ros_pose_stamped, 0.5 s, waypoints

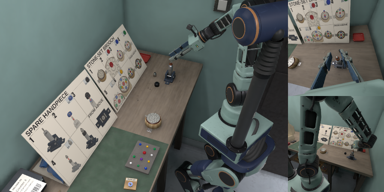R 478 -29 1011, 53 53 -66, 71 -70 0, 35. Camera -383 925 1914, 55 -47 -69, -66 -76 0
pose: {position: {x: 0.4780, y: -0.0289, z: 1.0105}, orientation: {x: -0.841, y: -0.354, z: -0.379, w: 0.158}}
gripper: {position: 0.0348}

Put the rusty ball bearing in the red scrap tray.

pose: {position: {x: 0.4779, y: -0.0252, z: 0.9775}, orientation: {x: -0.841, y: -0.354, z: -0.379, w: 0.158}}
